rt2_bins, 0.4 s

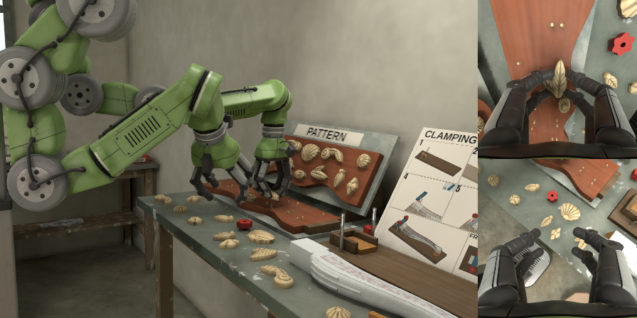R 337 -176 140, 43 37 -83, 65 -76 0, 50, tips 18 -33 147, 18 32 147, -18 32 147, -18 -32 147. L 573 4 70, 0 0 -100, -100 0 0, 14, tips 19 18 146, 18 -11 146, -18 -17 146, -18 18 146. Base. Camera -113 -1001 371, 49 85 -17, 87 -50 2

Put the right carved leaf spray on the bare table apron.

0 128 128 128 128 128 128 155 128 128 128 128 128 128 128 128 128 128 128 128 127 129 123 128 128 130 255 128 128 128 128 128 128 128 128 128 128 128 128 128 128 128
